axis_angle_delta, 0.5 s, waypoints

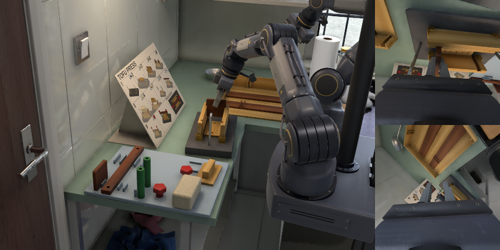R 251 -433 1114, 50 -16 -85, -68 54 -50, 29. L 453 -269 914, 31 7 -95, -21 98 0, 9. Base. Camera 2 1231 1598, 32 -84 -45, -93 -37 3

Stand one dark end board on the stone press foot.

right position: 0.0 0.0 0.0
left position: 0.0 0.0 -2.6; rotation: -0.80 -0.44 -0.41 0.1; gripper: 0.8
base: 0.0 0.0 0.0
